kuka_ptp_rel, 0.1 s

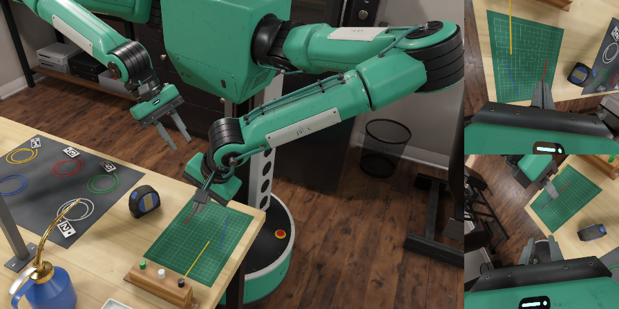R joints 112 11 -107 110 -65 39 22, 419 163 166, -12 54 -84, 90 -30 -32, 28. L joints -47 120 33 121 112 -48 50, 487 284 84, 6 -34 -94, 14 -93 34, 1. Torso joints 609. Camera 930 705 697, -63 -48 -61, -61 79 2

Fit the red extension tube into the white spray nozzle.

R: PTP_REL {A1 2.36, A2 -1.67, A3 -2.56, A4 0.61, A5 -3.09, A6 -4.37, A7 7.50}
L: PTP_REL {A1 0.55, A2 -1.97, A3 -0.08, A4 0.38, A5 0.41, A6 0.91, A7 0.49}
L: GRIP(0.0)
